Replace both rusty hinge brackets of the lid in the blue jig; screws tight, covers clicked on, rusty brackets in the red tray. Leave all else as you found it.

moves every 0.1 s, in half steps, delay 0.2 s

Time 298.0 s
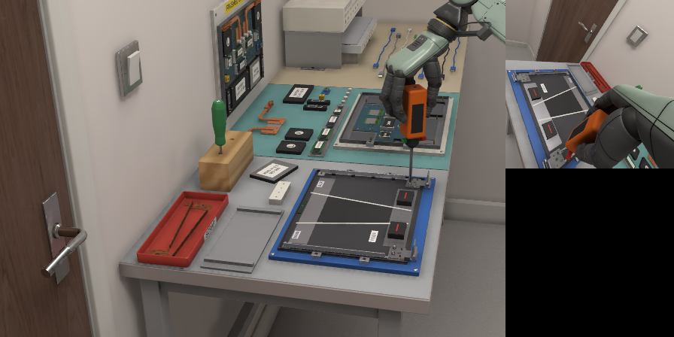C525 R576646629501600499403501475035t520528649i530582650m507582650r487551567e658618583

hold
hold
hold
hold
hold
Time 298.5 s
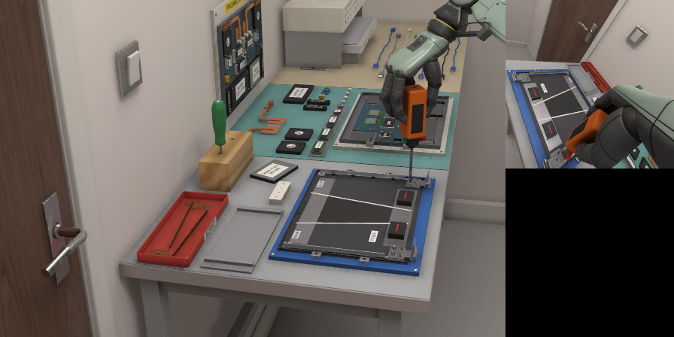C525 R576646629501600499403501475035t520528649i530582650m507582650r487551567e658618583

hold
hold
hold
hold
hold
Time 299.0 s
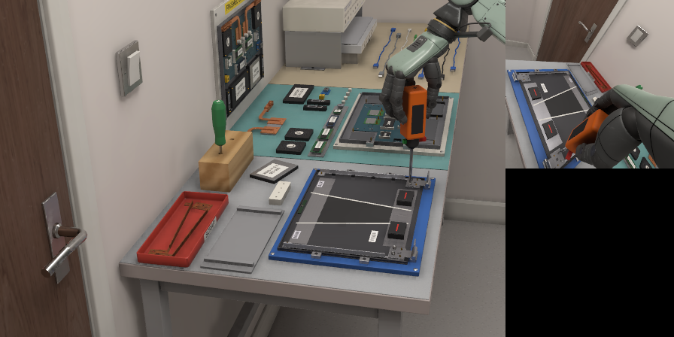C525 R576646629501600499403501475035t520528649i530582650m507582650r487551567e658618583

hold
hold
R500510500
hold
Rt512547481i498479493
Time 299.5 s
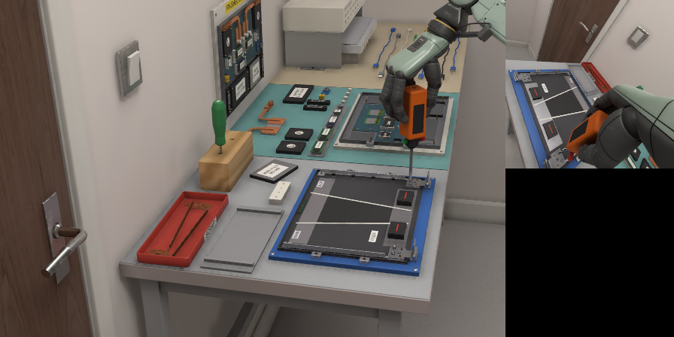C525 R576646629501600499404501474035t515528648i530580650m508583650r487552567e658618583

hold
hold
Rt515547481
hold
hold
R500504502t516548481i496480493m498475490
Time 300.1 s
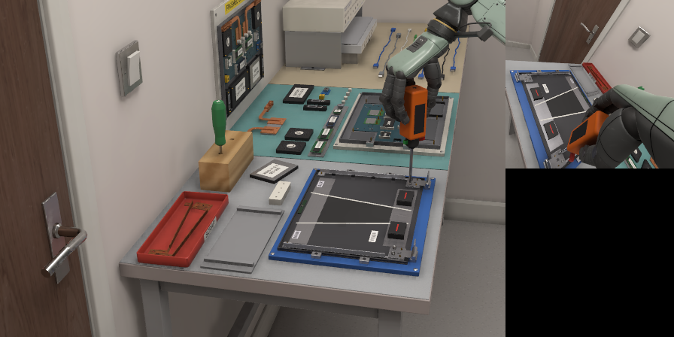C525 R576646629502600499404501473035t514528648i532579649m509584650r486552567e657618583

R500498502
R500494502t517548480m498475489
R500490502
Rt518548480
R500490500
hold
Rt519548480i497479493
